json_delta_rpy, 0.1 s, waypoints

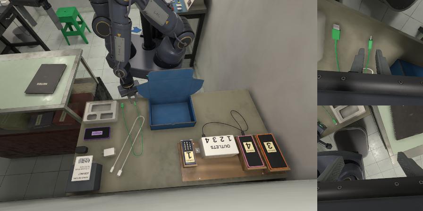R 281 -299 441, 0 0 -100, 0 -100 0, 110. L 320 -1 45, 15 12 -98, -60 80 0, 22. Base. Camera 700 273 742, -47 -15 -87, -25 97 -4

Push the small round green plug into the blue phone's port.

{"right": {"position": {"x": 0.2, "y": 0.3, "z": 0.0}, "rotation": {"roll": 0.0, "pitch": -0.1, "yaw": 0.0}}, "left": {"position": {"x": -0.8, "y": 1.1, "z": -17.9}, "rotation": {"roll": -0.1, "pitch": -0.1, "yaw": 0.3}}, "base": {"forward": 0.1, "left": -0.2, "turn_left": 0.0}}
